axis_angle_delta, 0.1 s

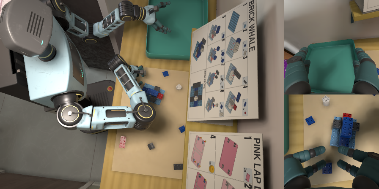R 382 -65 76, 46 -26 -85, -47 -88 1, 24, tips 19 -20 109, 19 20 110, -19 20 109, -19 -21 109. L 577 155 277, 88 -6 -47, -22 -93 -28, 112, tips 19 66 131, 19 -66 131, -19 -66 131, -19 66 131. Base. Camera 308 -390 1147, 5 22 -97, 96 -27 -1

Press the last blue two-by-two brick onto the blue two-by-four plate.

right position: -1.6 2.2 -2.0; rotation: 0.17 -0.02 0.99 2.6; thumb: 0.0 0.0 0.0; index: 0.0 0.0 0.0; middle: 0.0 0.0 0.0; ring: 0.0 0.0 0.0
left position: 0.0 0.0 0.0; rotation: 0.18 -0.86 -0.47 0.1
base: 0.0 0.0 0.0
